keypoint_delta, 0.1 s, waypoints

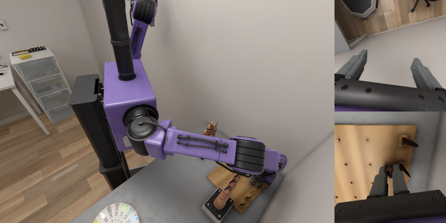R 451 785 351, 0 100 0, 72 0 -69, 16. L -103 218 1080, 0 100 0, -28 0 96, 94. Base. Camera 816, 1 66 75, 100 -1 0

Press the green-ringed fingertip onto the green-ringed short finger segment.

R498481507510500489488500510 L500500500 B500500500
